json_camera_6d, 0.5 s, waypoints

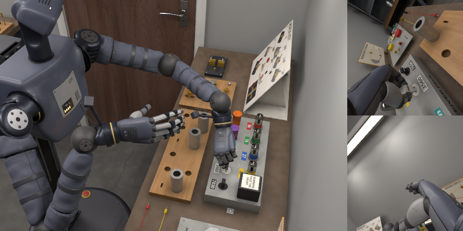R -29 -13 1040, 62 -41 66, 77 17 -62, 96, tips 15 -12 123, 21 106 124, 4 106 125, -13 107 122, -28 104 102. L 189 171 1355, 35 76 55, 26 -65 71, 7, tips 15 -32 124, 15 -63 125, 6 -45 63, -10 -43 56, -22 -41 51. Base. Camera 1072, 0 -74 -67
{"right": {"position": [-0.029, -0.013, 1.040], "rotation": [-0.141, -0.896, -0.421, 0.768, 0.169, -0.618], "gripper": 0.096, "thumb": [0.015, -0.012, 0.123], "index": [0.021, 0.106, 0.124], "middle": [0.004, 0.106, 0.125], "ring": [-0.013, 0.107, 0.122], "little": [-0.028, 0.104, 0.102]}, "left": {"position": [0.189, 0.171, 1.355], "rotation": [-0.899, 0.103, 0.426, 0.264, -0.647, 0.715], "gripper": 0.007, "thumb": [0.015, -0.032, 0.124], "index": [0.015, -0.063, 0.125], "middle": [0.006, -0.045, 0.063], "ring": [-0.010, -0.043, 0.056], "little": [-0.022, -0.041, 0.051]}, "base": [0.000, 0.000, 0.000]}

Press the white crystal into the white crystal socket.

{"right": {"position": [-0.029, -0.013, 1.040], "rotation": [-0.141, -0.896, -0.421, 0.768, 0.169, -0.618], "gripper": 0.096, "thumb": [0.015, -0.012, 0.123], "index": [0.021, 0.106, 0.124], "middle": [0.004, 0.106, 0.125], "ring": [-0.013, 0.107, 0.122], "little": [-0.028, 0.104, 0.102]}, "left": {"position": [0.190, 0.177, 1.361], "rotation": [-0.899, 0.104, 0.426, 0.264, -0.648, 0.715], "gripper": 0.000, "thumb": [0.016, -0.044, 0.121], "index": [0.017, -0.051, 0.121], "middle": [0.006, -0.044, 0.063], "ring": [-0.010, -0.042, 0.057], "little": [-0.021, -0.040, 0.052]}, "base": [0.000, 0.000, 0.000]}
